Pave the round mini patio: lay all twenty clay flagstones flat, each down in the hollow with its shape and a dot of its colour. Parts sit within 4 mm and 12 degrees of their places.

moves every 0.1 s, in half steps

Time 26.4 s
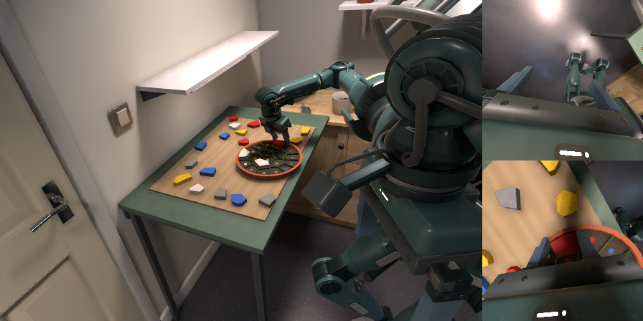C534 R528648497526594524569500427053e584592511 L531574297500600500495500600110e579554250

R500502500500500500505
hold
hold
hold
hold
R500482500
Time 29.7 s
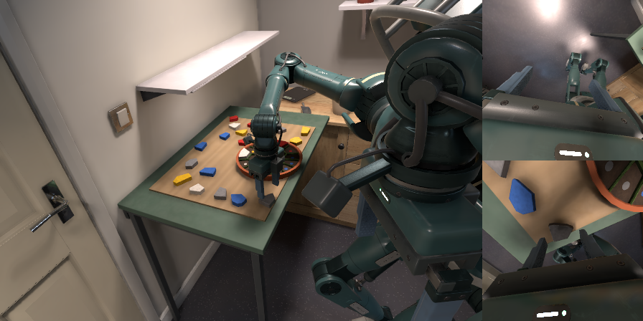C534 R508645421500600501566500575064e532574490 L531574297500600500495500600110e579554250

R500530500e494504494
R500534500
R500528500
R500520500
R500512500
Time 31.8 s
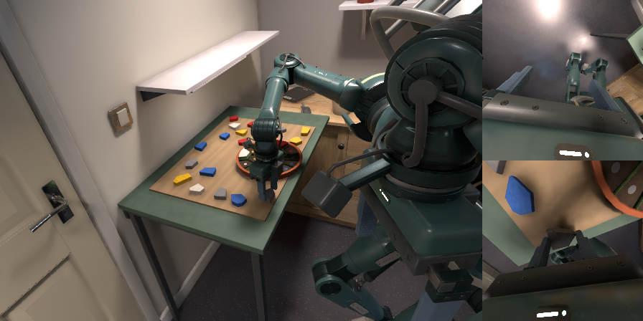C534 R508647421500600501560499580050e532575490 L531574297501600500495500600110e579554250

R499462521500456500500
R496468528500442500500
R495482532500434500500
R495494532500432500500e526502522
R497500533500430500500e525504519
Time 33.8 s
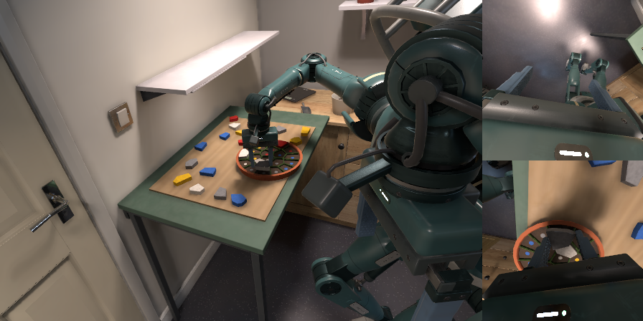C534 R505643452501600500400501497050e557581506 L531574297501600500495500600110e579554250

R501500504502492501500e502500501
R500500500500496500500
hold
R500500500
hold
hold
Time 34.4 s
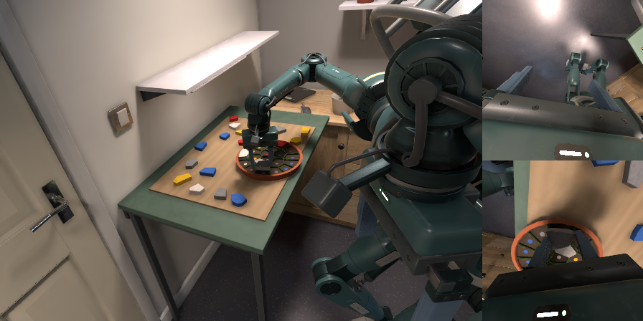C534 R505643453501600501400501495050e557581506 L531574297500600500495500600110e579553250

R500510500500498500500
R501520498
R501524498
R500520500
R500516500
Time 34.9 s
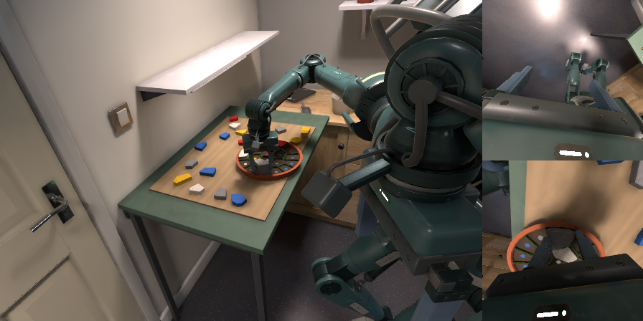C534 R505648453501600501400501494050e557582506 L531574297501600500495500600110e579553250

R500512500
R500506500
R500502500500500500510
R500502500500500500505
hold
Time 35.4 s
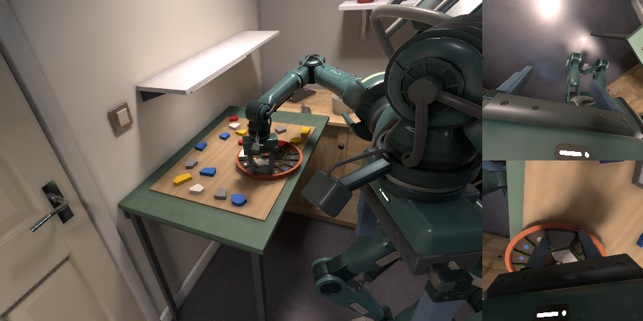C534 R505649452500600501400501494057e556582505 L531574297500600500495500600110e579553250

R500500500
hold
hold
R500482500
R497464501498502499500
R480466502489510500500
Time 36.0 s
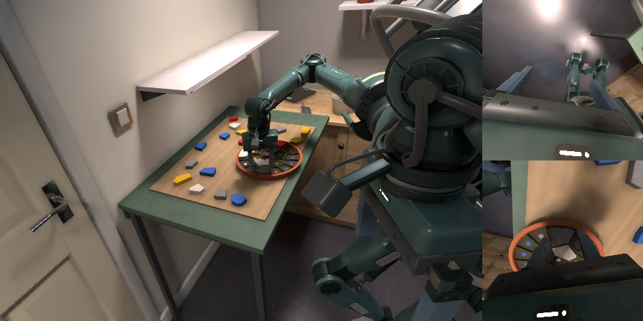C534 R505644453501600499400501495055e557582506 L531574297500600500495500600110e579553250

R456480504478518501511
R429492509470530502500
R407496512463540504500
R393500515462546506500
R385500519465548509500e472500488
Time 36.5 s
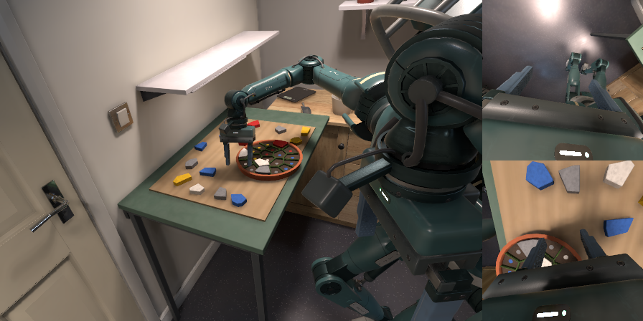C534 R483643455493596471404501527066e555583505 L531574297500600500495500600110e579553250

R383502520473548512500e464494483
R386502521479548512500e462500482
R406504520487540508500e462502480
R428506517492532506500
R452504510496522505500
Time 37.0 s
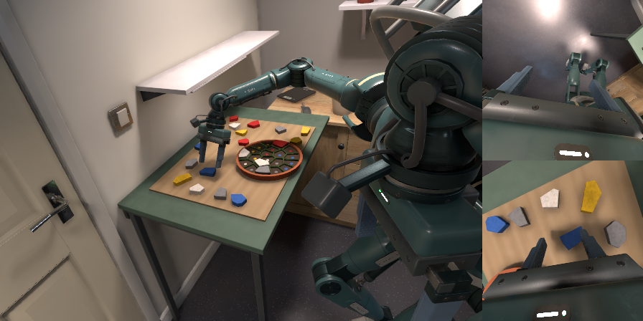C534 R460644460475590464418501557066e545582500 L531574297501600500495500600110e579554250

R471502505499512504500
R486502504499506502500
R493502502
R497500501
hold
hold
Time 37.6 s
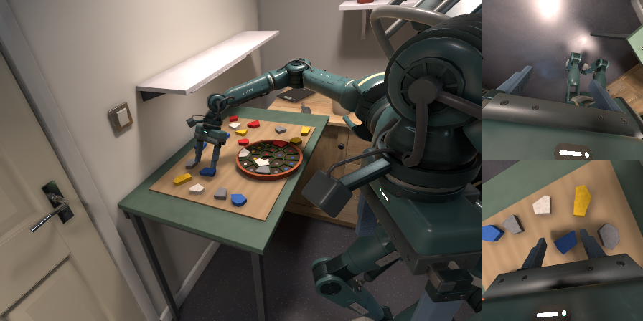C534 R456644461472589464422500562066e543583499 L531574297500600500495500600110e579554250

hold
R500516500
R500532500
R500538500
R500530500
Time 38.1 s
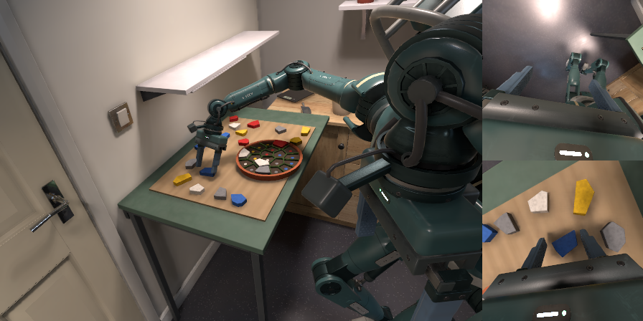C534 R456650461472589464422500562066e542584499 L531574297501600500495500600110e579554250

R500520500
R500512500502500501493
R500506500
R500504500
R500502500500500500493
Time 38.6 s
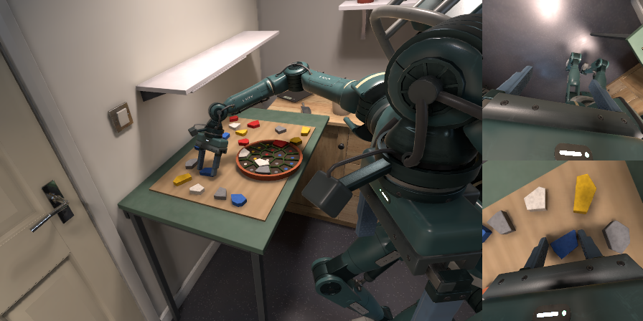C534 R456653461471589465422499562055e542585498 L531574297500600500495500600110e579554250

hold
R500500500500500500493
hold
hold
hold
R502486501
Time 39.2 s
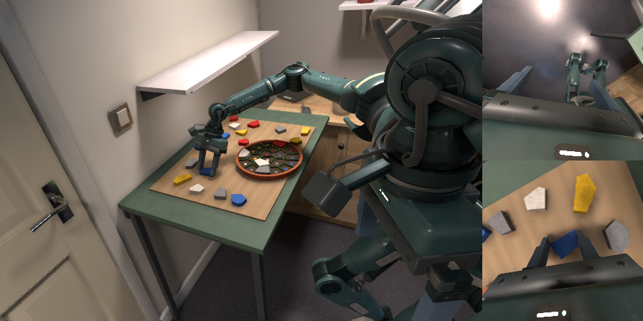C534 R456653461472589465422499562052e542585498 L531574297501600500495500600110e579554250

R504470499
R518458502
R539458503
R565462508498498499500
R584468509499496497500
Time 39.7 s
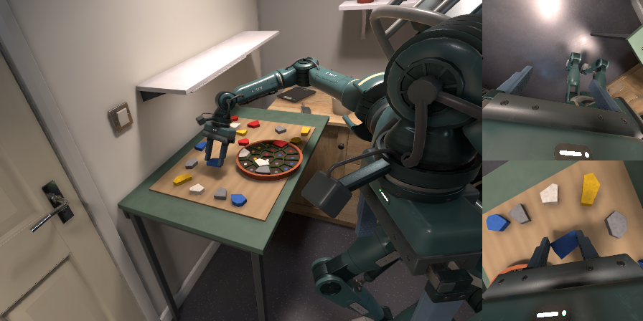C534 R466643462472589464421500562052e550583503 L531574297501600500495500600110e579554250

R596480511501496498500
R602494511500496500500
R606502512498496499500
R606502512498494499500
R604500511501494498500
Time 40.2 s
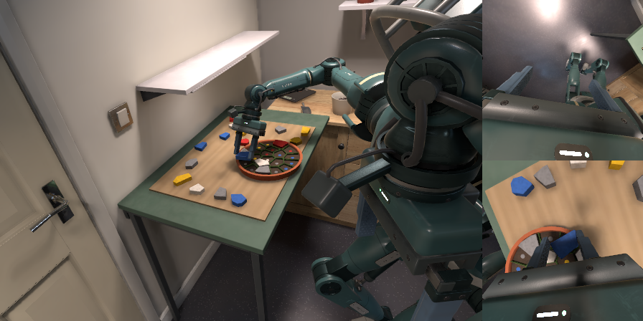C534 R493641465473589463419500559052e575588510 L531574297501600500495500600110e579554250

R604502511501496498500e606532501
R604504511501496498500
R605504510498494499500
R604504511
R598502511500496500500e607530468
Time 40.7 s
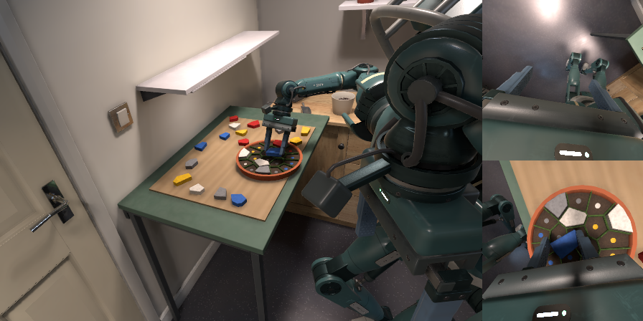C534 R517641467474589462417500556052e604596508 L531574297501600500495500600110e579554250

R584504509501496498500e588524467
R563504507e563518471
R542502506
R525500502500498500500
R513500500500498500500
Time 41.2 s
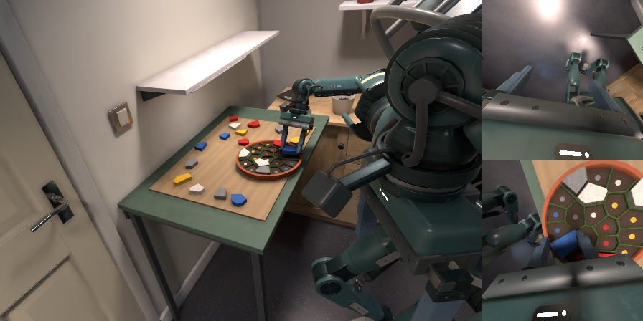C534 R532642469475589462416500554052e619600501 L531574297501600500495500600110e579554250

hold
R502500501
hold
hold
R499510502500498500500
R501522503
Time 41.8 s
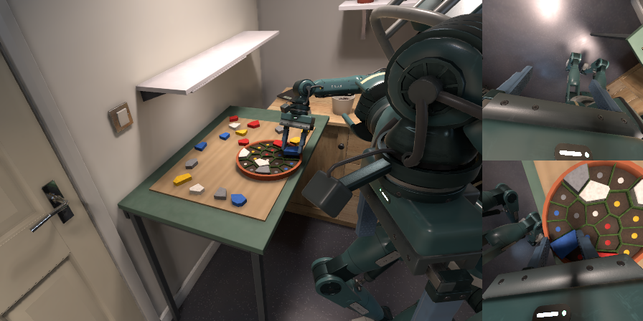C534 R533643469476589461415500553052e620600500 L531574297500600500495500600110e579554250

R502526501
R500522500
R500516500
R500510500
R500506500
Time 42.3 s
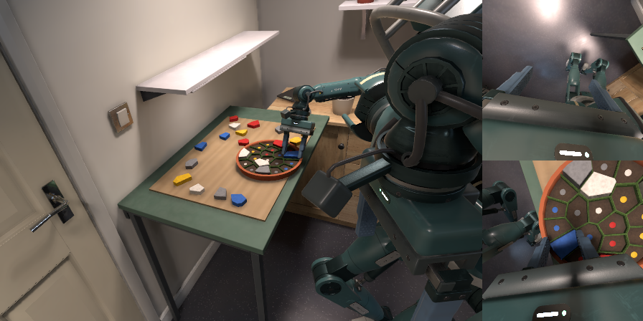C534 R533648469476589461415500553052e621600500 L531574297500600500495500600110e579554250

R500502500500500500510
R500502500500500500505
hold
hold
hold
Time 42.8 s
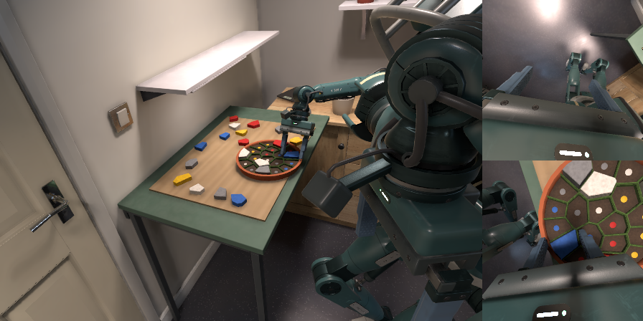C534 R533648469476589461415500553058e621599500 L531574297500600500495500600110e579554250

hold
hold
hold
R500482500e496506499
R497466501e496506501
R483468507500506500500e485502507
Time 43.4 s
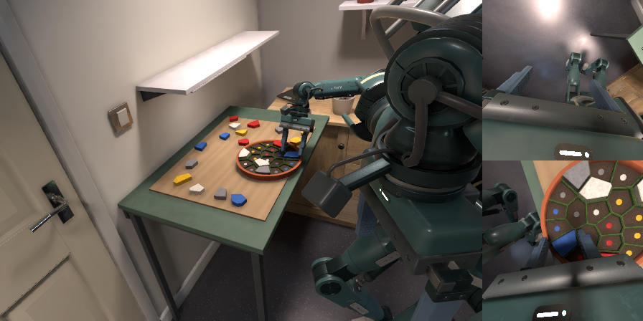C534 R532644469476589462416500554057e620600500 L531574297500600500495500600110e579554250

R463482515498514499507
R442492526497524501500
R425498533499530504500
R415500538499534504500e445490523
R409500540497536501500e439492523
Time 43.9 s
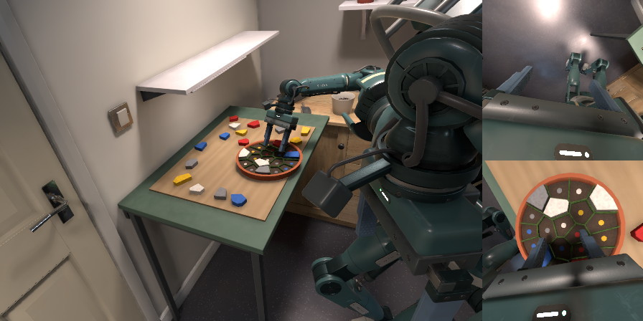C534 R515642477466588467431500572064e609598506 L531574297500600500495500600110e579553250

R406498543499538502500
R406500543499538504500
R409500542499536504500
R411500543499536504500
R409500542501538504500
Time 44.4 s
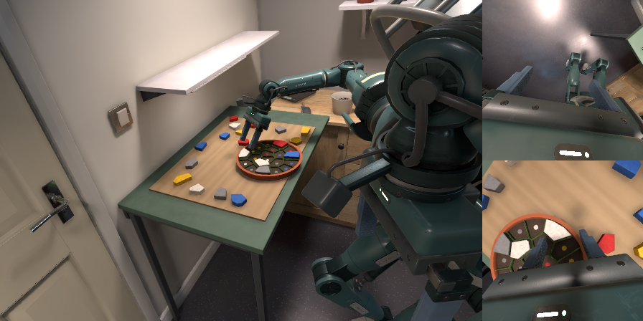C534 R491642488455587479459500591064e591593510 L531574297500600500495500600110e579553250

R408502544501538504500
R408502544501538504500
R411502543499538504500
R411502543499538502500
R410502545501536503500
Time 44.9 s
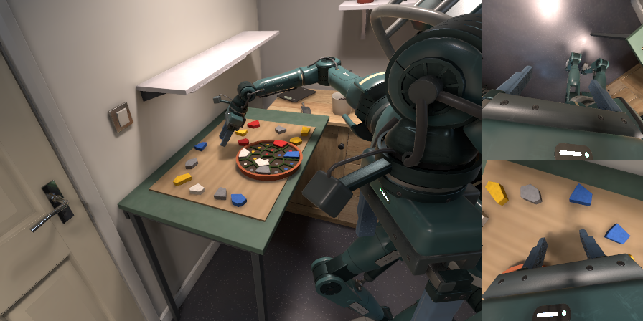C534 R467643500449586496491500600064e571587510 L531574297500600500495500600110e579553250

R413502543501536504500
R418504541501536504500e422482475
R430504535501530503500
R446500527501524503500
R465502520502516501500
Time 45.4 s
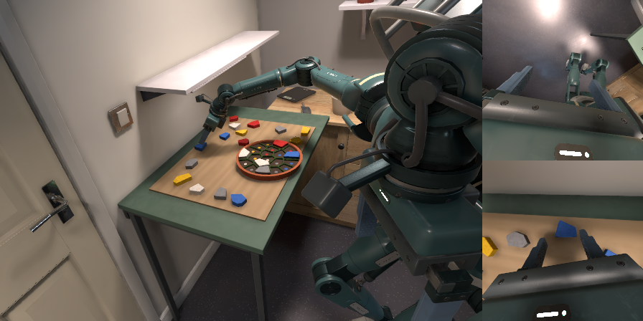C534 R450644508447584509516500599064e552584504 L531574297500600500495500600110e579554250

R479502512502508501500
R489502507502504501500
R495500502
hold
hold
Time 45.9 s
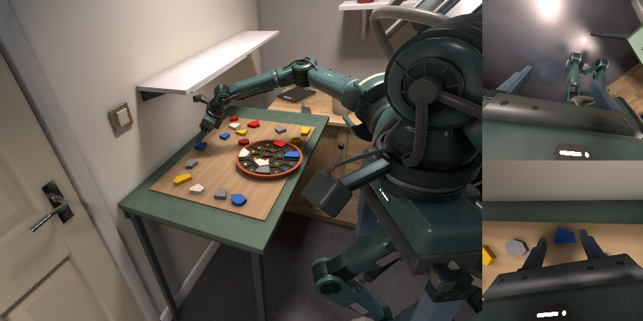C534 R446644510447584512521498598064e549583502 L531574297500600500495500600110e579554250

R500516500
R500532500
R500538500
R500530500
R500520500
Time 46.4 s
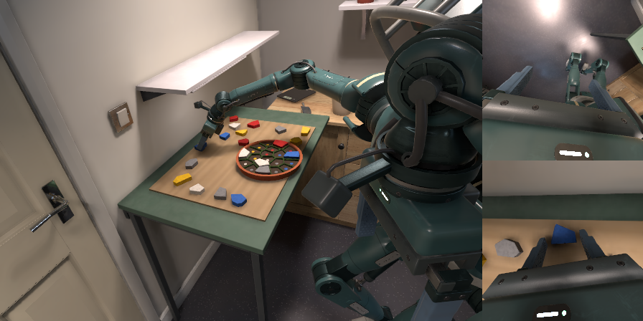C534 R447651510447584512521499598064e548585502 L531574297500600500495500600110e579554250

R500512500500500500493
R500506500
R500504500
R500502500500500500493
hold
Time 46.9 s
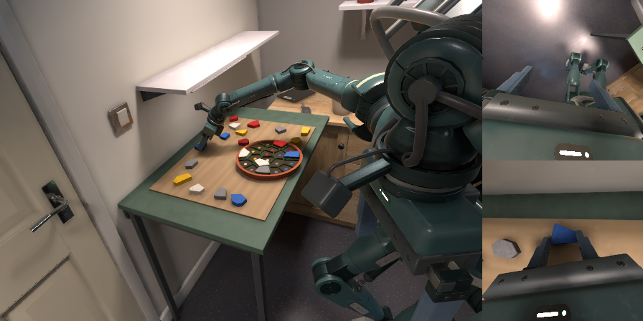C534 R446652510447584512521499598050e548586502 L531574297500600500495500600110e579554250

R500500500500500500493
hold
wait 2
R500486500
R503470497500498500500
R519460490500490500500
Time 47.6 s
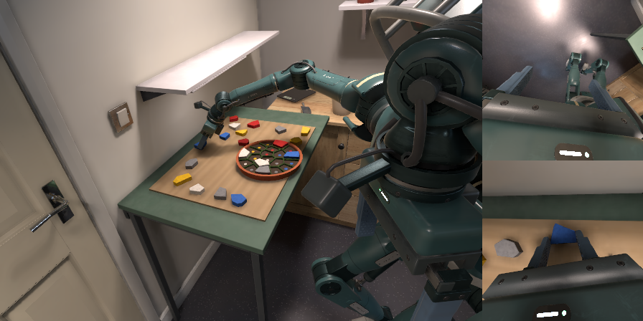C534 R447650510447584512520499598050e548585502 L531574297501600500495500600110e579554250

R537458479499480502500
R561462466499466502500
R579468456500454500500
R590480449498446499500
R598494446498442499500
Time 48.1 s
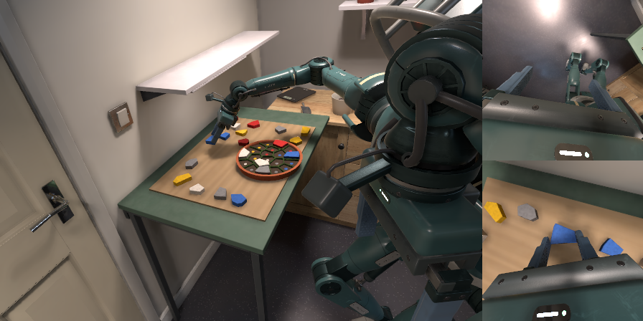C534 R463641500446584494488499599050e567586509 L531574297501600500495500600110e579554250

R600500444500442500500
R600502444500442500500
R602502445499442497500
R603502443499442497500e569524497
R605502444498442499500
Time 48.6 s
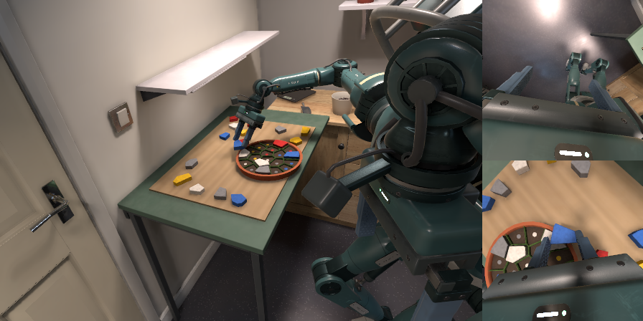C534 R489641486456584468441499580050e588592510 L531574297501600500495500600110e579554250

R604502446498440499500
R606506446501440498500
R606504446501442498500e553516489
R605504450499444497500e549520488
R600504452499446497500
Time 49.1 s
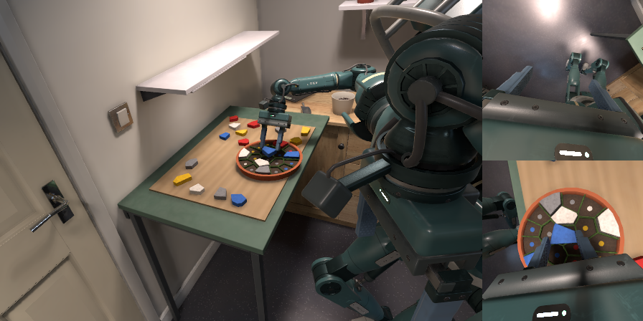C534 R516641472478584451409500541050e603597508 L531574297501600500495500600110e579554250

R584504460499454497500
R566502468498462499500
R543502479498474499500
R526502488501486498500
R513502494501494498500
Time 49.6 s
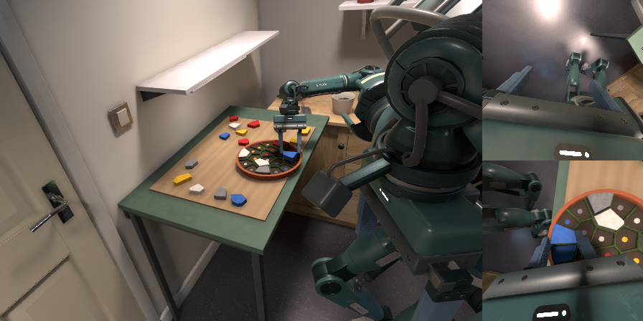C534 R531642464494584446401500512050e609598506 L531574297501600500495500600110e579554250

R507500498500496500500
hold
hold
hold
R500510500
R500520500e503506499
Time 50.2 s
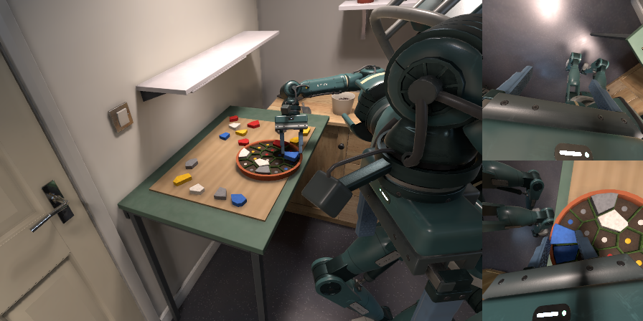C534 R532643464495584446401500511050e609598506 L531574297500600500495500600110e579554250

R500524500
R500520500
R500516500
R500510500
hold
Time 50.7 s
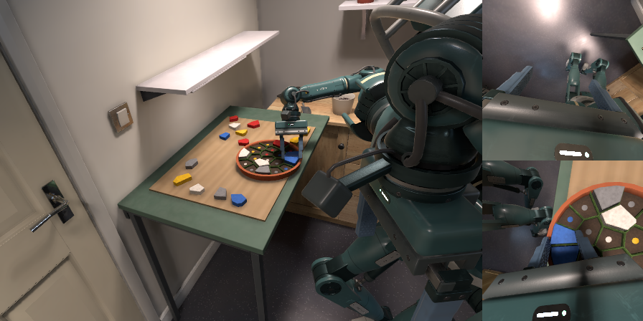C534 R532648464495584446401500511050e609598506 L531574297501600500495500600110e579554250

R500502500500500500510
R500500500500500500505
hold
R500500500
hold
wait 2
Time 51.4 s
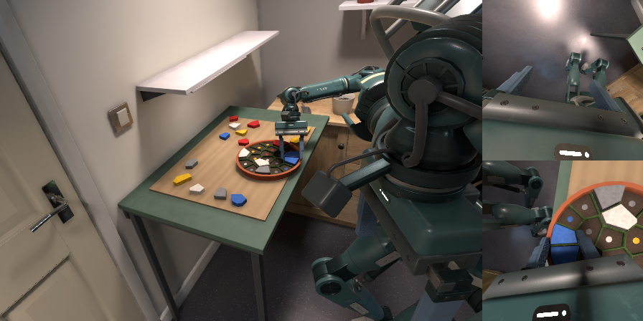C534 R532648464495584446401500511055e609598506 L531574297501600500495500600110e579554250

hold
R500482500
R497468501500502500500
R488470515500508500500
R475484534500518500493
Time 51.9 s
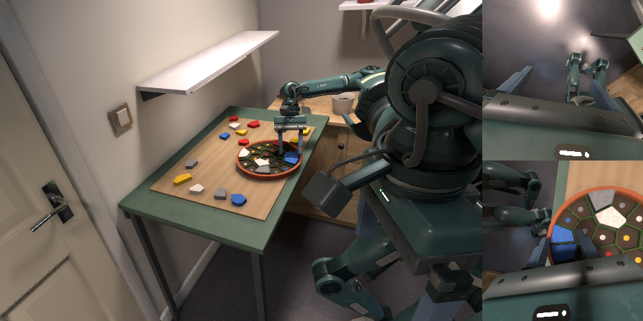C534 R531643466492584446401500515055e609598506 L531574297500600500495500600110e579554250

R459494556503530499500e493506502
R446498570503540499500
R438500580504546499500
R435502587504548499500
R436502590507548498500
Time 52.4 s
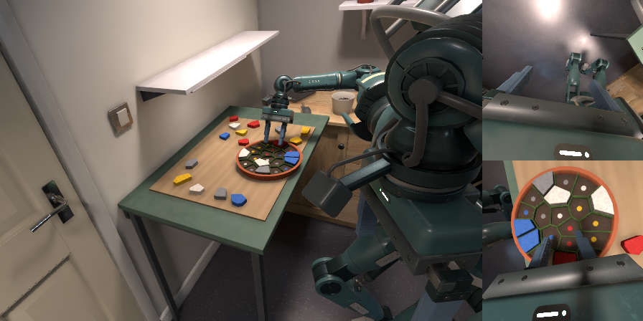C534 R518642484476585454411501546048e606597507 L531574297500600500495500600110e579554250

R436502590508550496500e467492510
R436502590508550494500e462490510
R436502590506550494500e456490510
R438502591507548492500
R438504591507548492500
